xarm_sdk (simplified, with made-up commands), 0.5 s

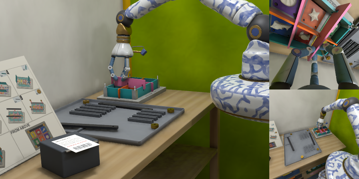R 651 -40 886, 3 17 -98, 4 98 17, 14, tips 0 -4 145, 17 11 147, -17 11 147. Base. Camera -255 1605 1286, 44 -87 -24, -89 -45 -4
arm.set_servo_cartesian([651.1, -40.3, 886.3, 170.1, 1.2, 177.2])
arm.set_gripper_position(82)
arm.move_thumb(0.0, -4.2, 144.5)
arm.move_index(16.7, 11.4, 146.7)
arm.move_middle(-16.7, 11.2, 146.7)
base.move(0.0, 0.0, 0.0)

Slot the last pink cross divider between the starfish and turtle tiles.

arm.set_servo_cartesian([650.5, -40.4, 880.8, 170.2, 1.2, 177.2])
arm.set_gripper_position(2)
arm.move_thumb(0.0, 5.5, 139.1)
arm.move_index(13.0, 1.4, 143.2)
arm.move_middle(-14.5, 1.5, 143.6)
base.move(0.1, 0.2, 0.0)
